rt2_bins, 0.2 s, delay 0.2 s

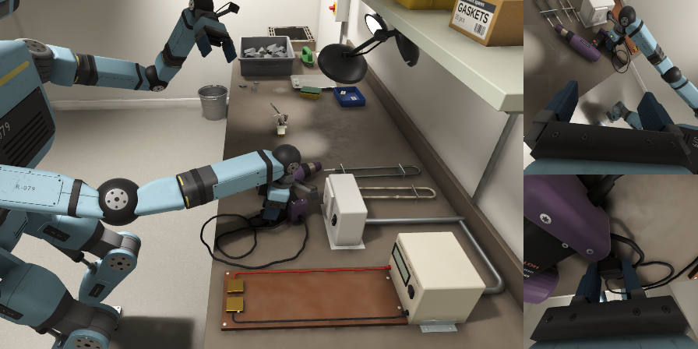R 784 -109 47, -22 0 -97, 0 -100 0, 35. L 644 245 368, 32 -71 -63, -65 -64 40, 94. Camera 744 -844 720, 2 80 -60, 100 -3 -1

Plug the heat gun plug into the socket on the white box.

0 128 123 139 128 123 128 187 128 128 128 128 128 128 0
